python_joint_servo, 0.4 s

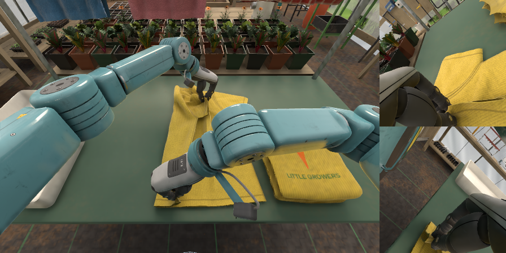R joints 85 24 -79 133 69 -68 16, 316 33 60, 0 -1 -100, -1 100 -1, 0, tips 15 42 125, 21 50 126, 2 47 125. L joints 95 -4 -79 36 92 -55 -28, 672 -60 37, 0 0 -100, -47 88 0, 0, tips 16 -35 125, 22 -49 125, 6 -47 125. Torso joints 187. Base. Head 0 50. Camera 198 0 435, 64 0 -77, 0 -100 0
right.servo_j([1.477, 0.425, -1.379, 2.322, 1.210, -1.193, 0.275])
right.gripper.move(0.000)
right.move_thumb(0.015, 0.042, 0.125)
right.move_index(0.021, 0.050, 0.126)
right.move_middle(0.002, 0.047, 0.125)
left.servo_j([1.655, -0.061, -1.386, 0.633, 1.610, -0.966, -0.488])
left.gripper.move(0.000)
left.move_thumb(0.016, -0.035, 0.125)
left.move_index(0.022, -0.049, 0.125)
left.move_middle(0.006, -0.047, 0.125)
torso.move(0.187)
base.move(0.000, 0.000, 0.000)
head.move(0.000, 0.874)

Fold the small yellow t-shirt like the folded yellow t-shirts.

right.move_thumb(0.020, 0.077, 0.108)
right.move_index(0.018, 0.027, 0.114)
right.move_middle(0.005, 0.037, 0.119)
left.servo_j([1.646, -0.081, -1.386, 0.606, 1.605, -0.954, -0.492])
left.move_thumb(0.019, -0.071, 0.108)
left.move_index(0.018, -0.028, 0.114)
left.move_middle(0.005, -0.036, 0.118)
head.move(0.000, 0.872)
